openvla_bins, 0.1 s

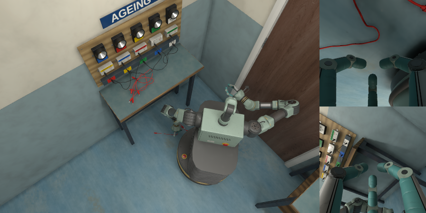R 574 -167 1847, -65 -67 36, 3 45 89, 22, tips 0 -19 146, 16 9 146, -16 9 146. L 164 281 2331, -1 65 76, 97 -19 17, 29, tips 0 23 132, 20 -11 132, -20 -12 132. Base. Camera 2298, -3 -45 -89

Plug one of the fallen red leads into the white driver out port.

128 128 128 128 128 128 39 128 128 128 128 128 128 128 128 128 128 128 128 128 128 128 54 128 128 128 128 128 128 128 128 128 129 123 116
